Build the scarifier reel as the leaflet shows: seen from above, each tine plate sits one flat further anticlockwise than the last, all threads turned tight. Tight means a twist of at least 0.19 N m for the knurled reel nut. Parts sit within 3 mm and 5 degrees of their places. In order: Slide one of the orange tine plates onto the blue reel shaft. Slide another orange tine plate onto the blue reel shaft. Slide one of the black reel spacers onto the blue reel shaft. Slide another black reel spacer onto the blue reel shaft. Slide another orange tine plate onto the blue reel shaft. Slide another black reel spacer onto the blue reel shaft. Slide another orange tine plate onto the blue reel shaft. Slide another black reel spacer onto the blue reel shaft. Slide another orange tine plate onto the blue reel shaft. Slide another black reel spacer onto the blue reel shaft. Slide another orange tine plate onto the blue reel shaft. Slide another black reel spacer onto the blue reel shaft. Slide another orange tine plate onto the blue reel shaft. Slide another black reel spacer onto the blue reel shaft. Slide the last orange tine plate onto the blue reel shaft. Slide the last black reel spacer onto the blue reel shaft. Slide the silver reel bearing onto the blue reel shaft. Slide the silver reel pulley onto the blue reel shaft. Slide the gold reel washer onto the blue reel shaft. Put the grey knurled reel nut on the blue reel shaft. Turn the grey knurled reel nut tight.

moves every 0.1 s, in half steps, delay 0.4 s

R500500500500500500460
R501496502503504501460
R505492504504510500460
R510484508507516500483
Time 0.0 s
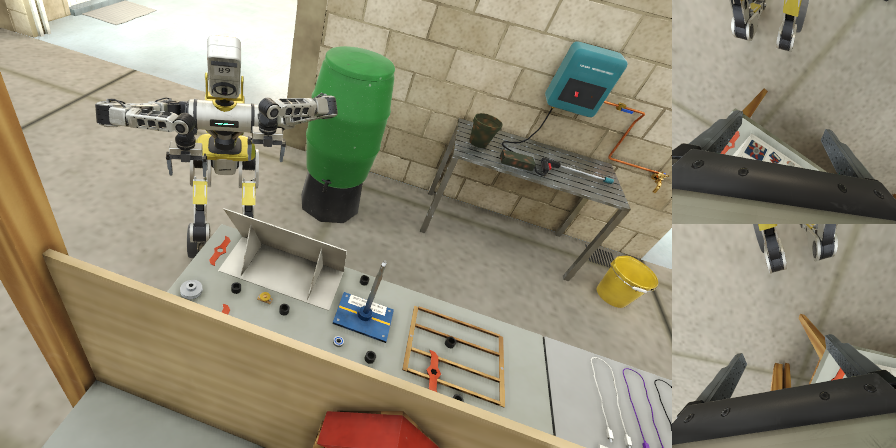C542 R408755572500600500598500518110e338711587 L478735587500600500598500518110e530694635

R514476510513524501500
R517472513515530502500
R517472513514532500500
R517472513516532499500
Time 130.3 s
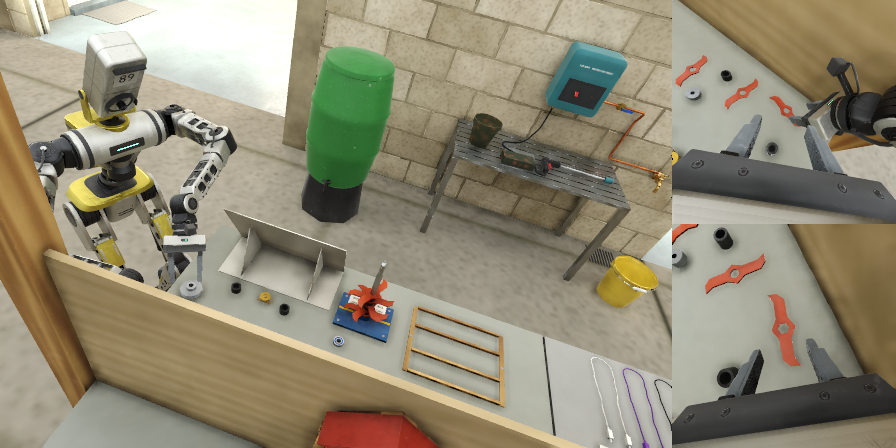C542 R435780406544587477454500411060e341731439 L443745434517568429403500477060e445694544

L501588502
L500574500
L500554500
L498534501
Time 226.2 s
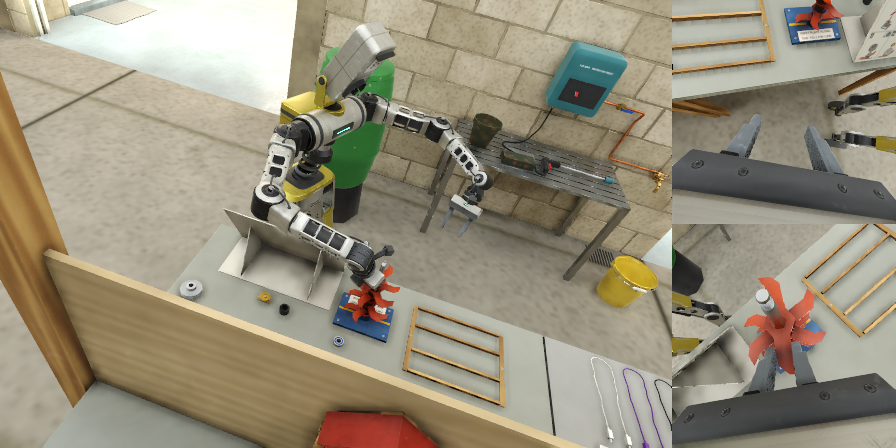C542 R576741452536587535569500428022e492685465 L657743527468587461423500563061e641685611

hold
hold
hold
hold
hold
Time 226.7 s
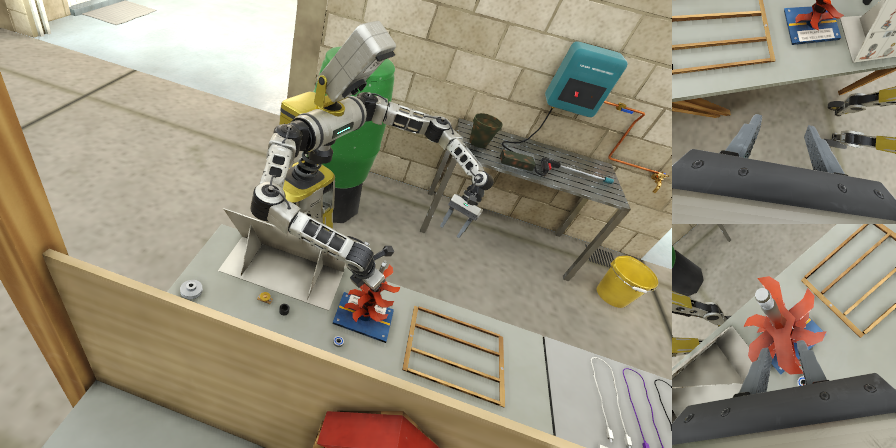C542 R576741452536587535570500428052e492685465 L657743527468587461423500564061e641685611

hold
R487494487
R471490473
R447492465502500499500
R427500463503500498500
R417524481506500494500
R418546504508500490500
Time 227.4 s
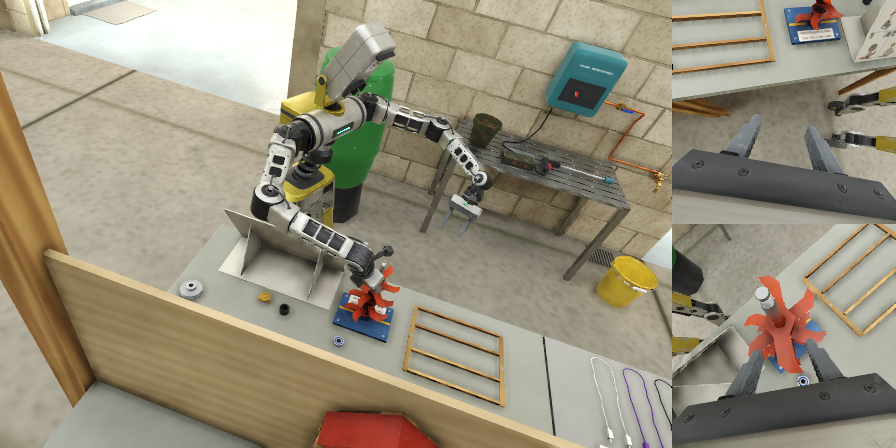C542 R575741451536587535570500428060e492685465 L657743527468587461423500564061e641685611

R419556518509500492500
R421558521509500492500
R421560521511500491500
R421560521511500491500
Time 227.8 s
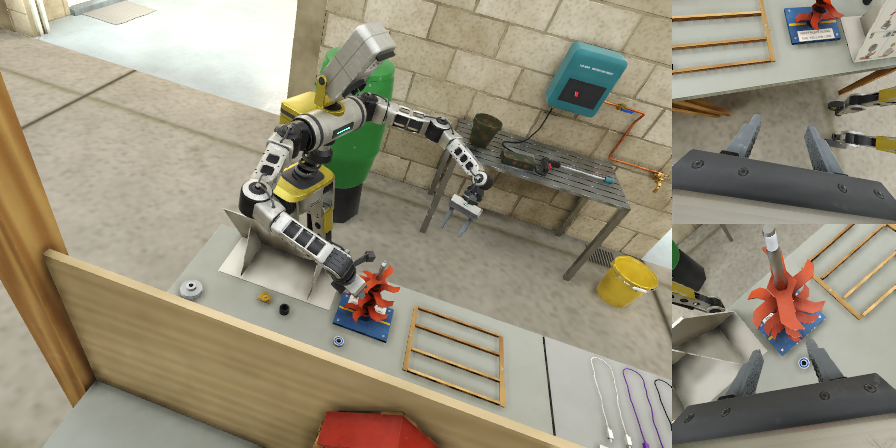C542 R560742445538585537569500428060e482686467 L657743527468587461423500564061e641685611

R421558521508500490500
R421558521508500490500
R423560520509500492500
R427562520509500492500
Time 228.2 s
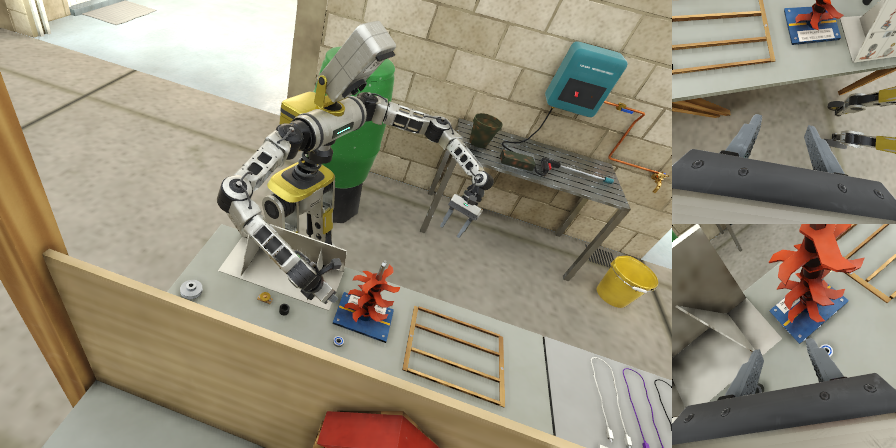C542 R542755449544579543569500428060e468688472 L657743527468587461423500564061e641685611

R440562517507500493500
R455560512504500495500
R476550508
R492534503502500499500
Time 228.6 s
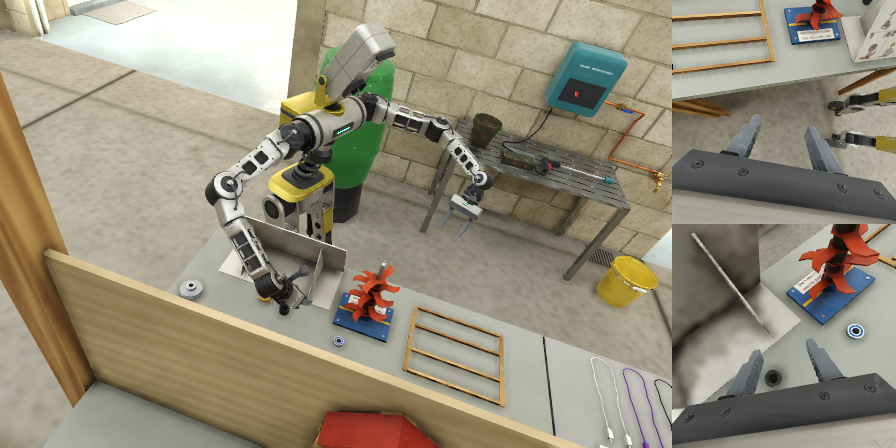C542 R525768454550573548569500428060e460689476 L657743527468587461423500564061e641685611

R500516500
hold
R500500500
hold
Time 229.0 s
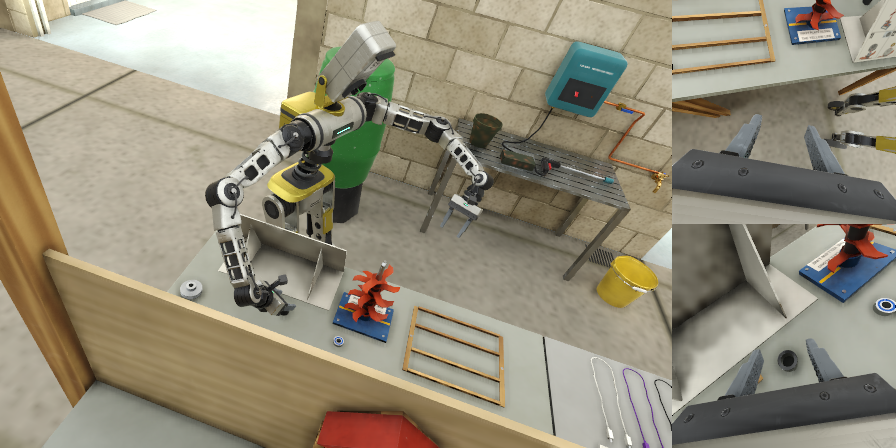C542 R515780457553569550569500428060e462693475 L657743527468587461423500564061e641685611

R500502500
R501510502e510502494
R502520503
R503530501
R501536502
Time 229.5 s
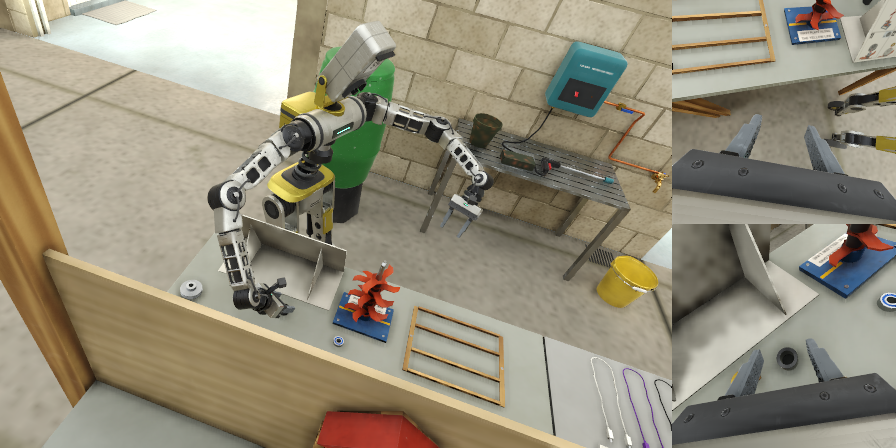C542 R515783457553568551569500428060e463694475 L657743527468587461423500564061e641685611

R501530502
R500520500
R500510500
hold
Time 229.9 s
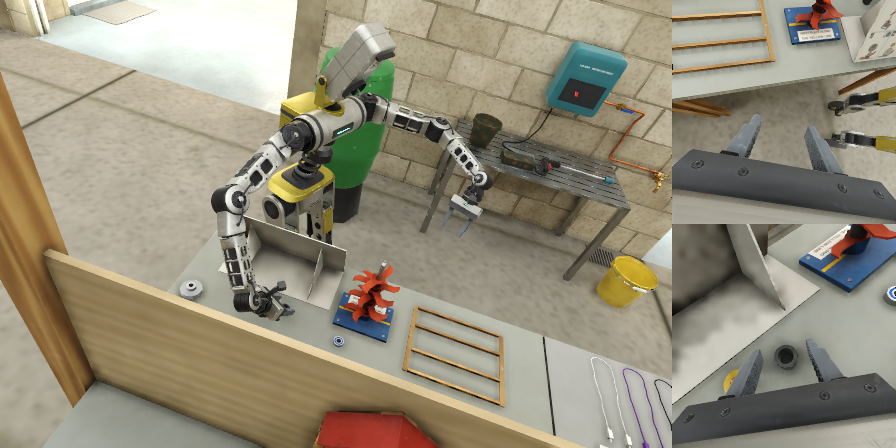C542 R515788457553568551569500428060e466696474 L657743527468587461423500564061e641685611

hold
R500500500500500500460
R500500500500500500460
R500500500500500500460
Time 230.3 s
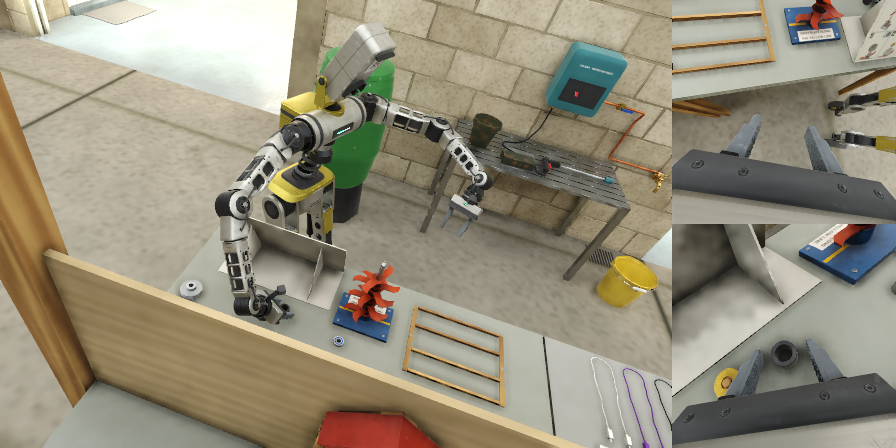C542 R515792457553568551569500428060e468700474 L657743527468587461423500564061e641685611

hold
hold
hold
R500480500
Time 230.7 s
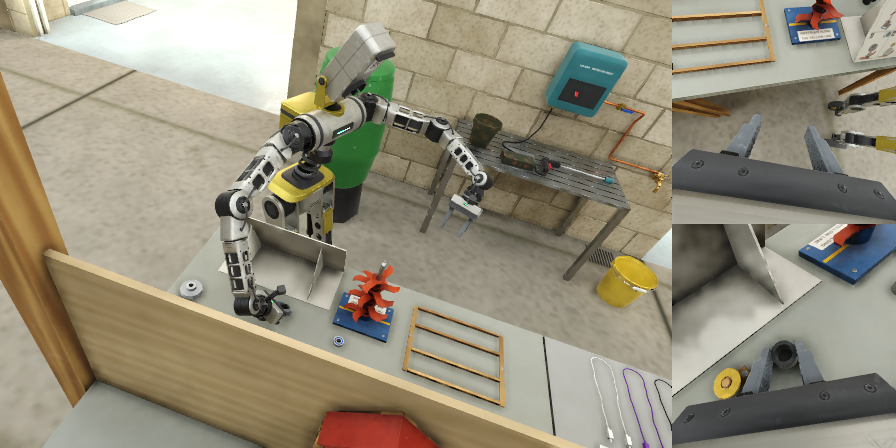C542 R515792457553568551569500428033e468700474 L657743527468587461423500563061e641685611

R504456500
R519430500
R534414502
R549410502
R560412502
R565414502
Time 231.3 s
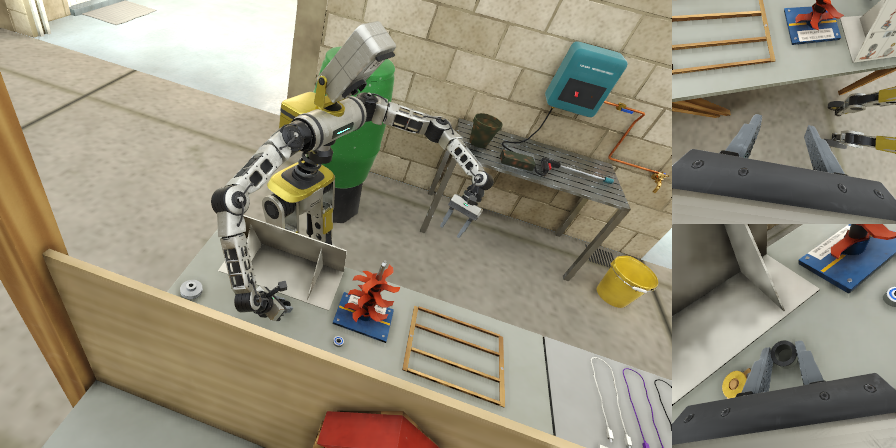C542 R516785457553568550569500427033e466696474 L657743527468587461423500564061e641685611

R565416502
R566416503
R568414502
R568414502
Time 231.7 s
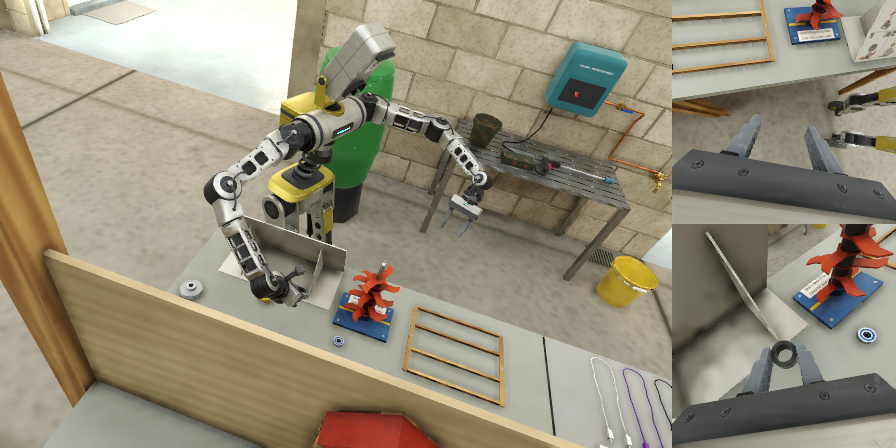C542 R528765458553568550569500428033e460688476 L657743527468587461423500564061e641685611

R566416503
R566416503
R566414503e538488481
R567414501e544484480
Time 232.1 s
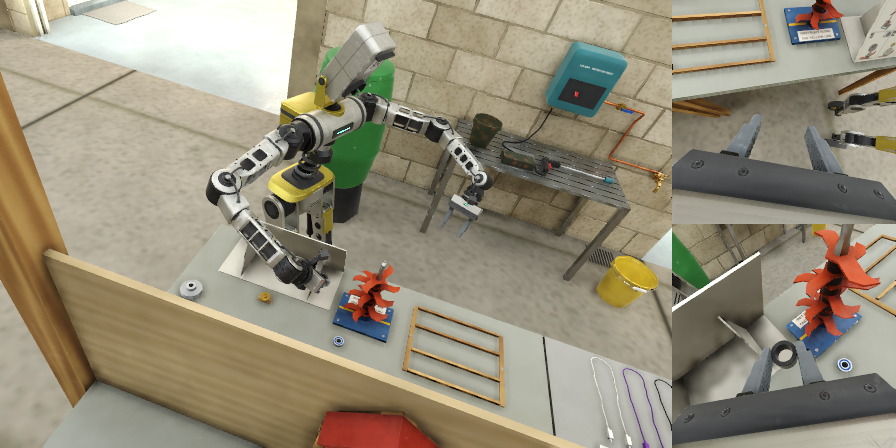C542 R543746458553568550569500428033e461686475 L657743527468587461423500564061e641685611

R569418501e550482478
R577430502e563486479
R584444499
R584472499
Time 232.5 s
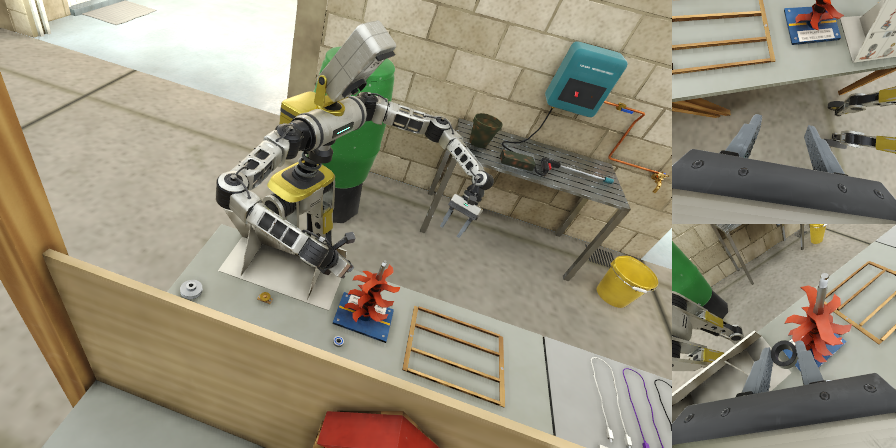C542 R557727458553568550569500428033e467685472 L657742527468587461423500564061e641685611

R577498502
R549518502
R519526504
R504518502
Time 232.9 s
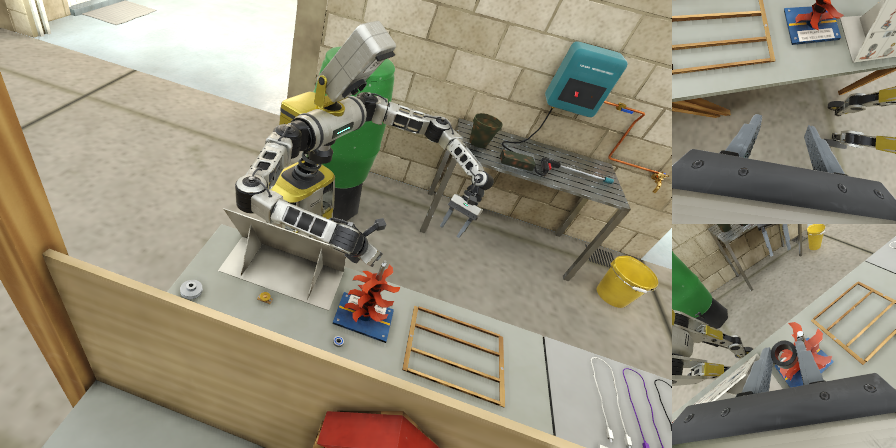C542 R575713458553568551569500428033e481681467 L657743527468587461423500564061e641685611

hold
hold
hold
R502516503
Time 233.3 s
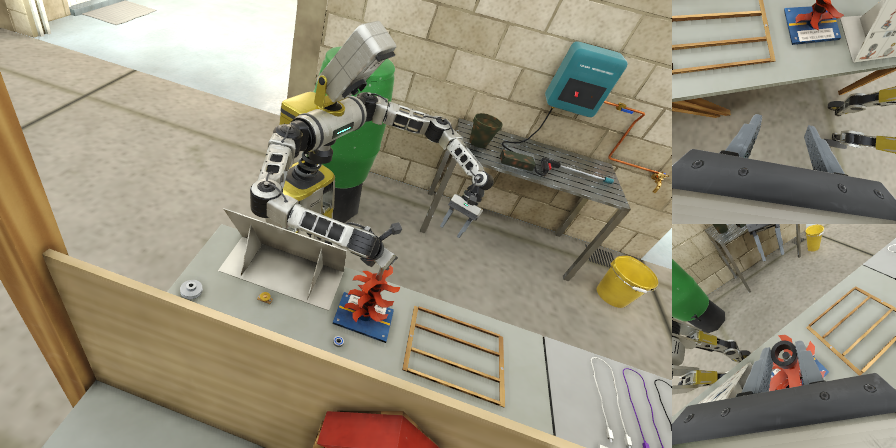C542 R584717459553568551569500428033e491682465 L657743527468587461423500564061e641685611

R504534507
R503556505
R501568502
R500566500
R500556500
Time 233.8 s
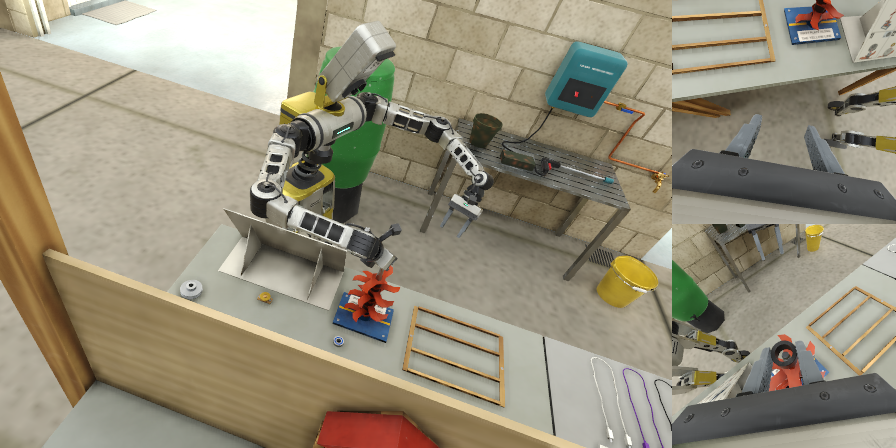C542 R584718459553568550569500427033e491683465 L657743527468587461423500564061e641685611

R500540500
R500524500
R500510500
hold
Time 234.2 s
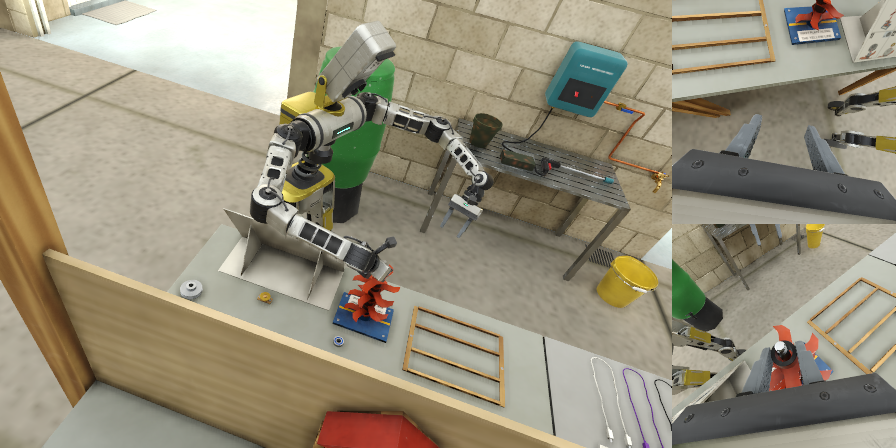C542 R584732460553568551569500428033e491688466 L657743527468587461423500564061e641685611

R500500500
hold
R500500500500500500527
hold
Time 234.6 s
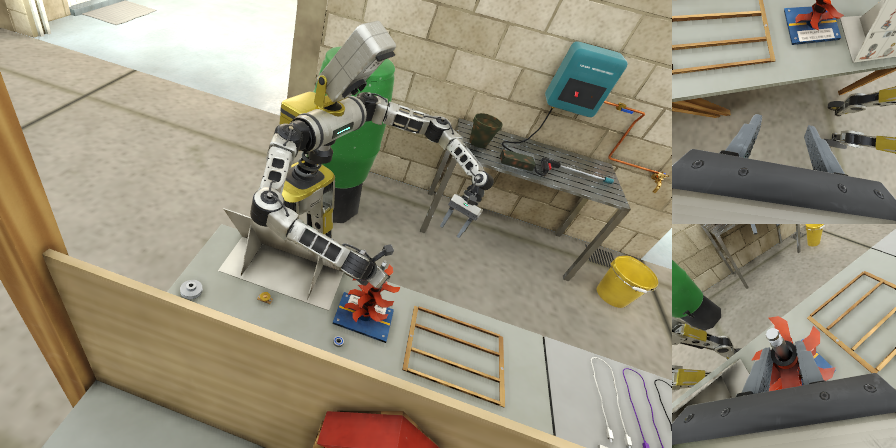C542 R584738460553568551569500428033e492690466 L657743527468587461423500564061e641685611

hold
hold
hold
hold
R487494487
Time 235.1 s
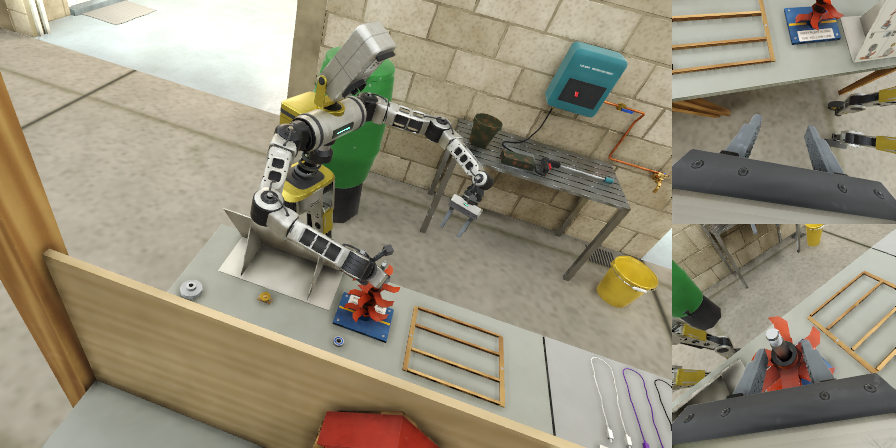C542 R584738460553568550569500428060e492690466 L657743527468587461423500564061e641685611

R473488472
R455484455500502500500
R442488442498504501500
R438510435498510504500e472488504
R445538438494518506500e473494503
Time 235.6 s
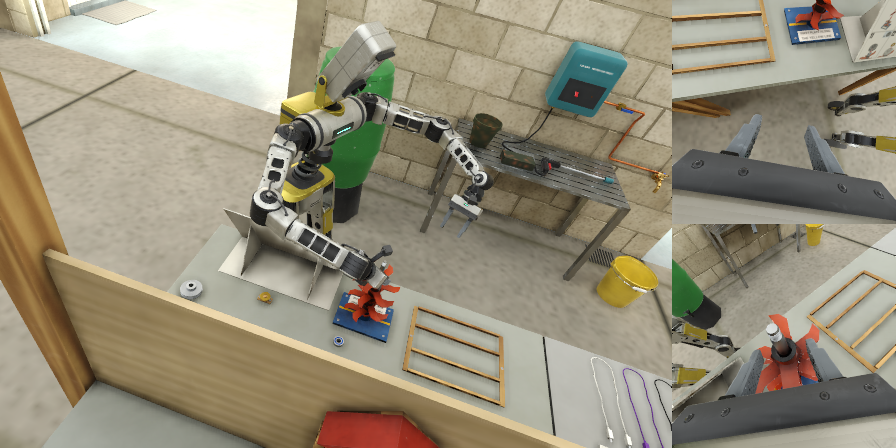C542 R582737458553568550569500427060e491690466 L657743527468587461423500564061e641685611

R461566449494526509500e474510507
R475588464493532511500
R486598474493532511500
R491600478493532511500
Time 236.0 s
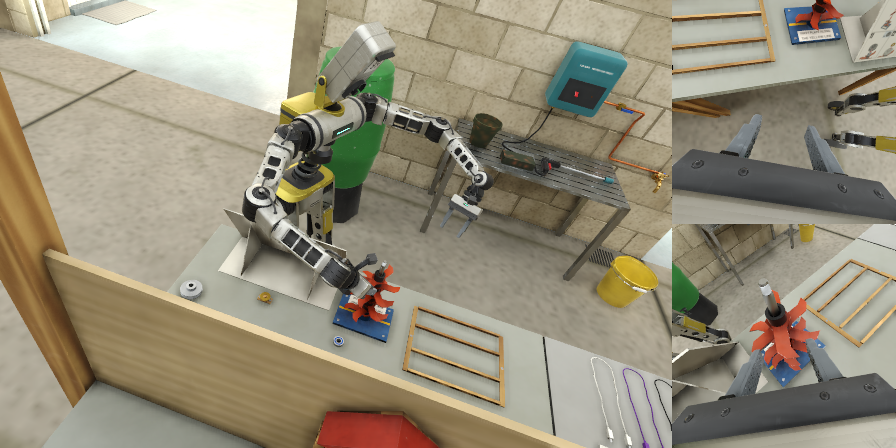C542 R570738445555570546564500423060e486688466 L657743527468587461423500564061e641685611

R492600479493532511500
R490598480495530510500
R492588484496524509500
R495578489497516507500
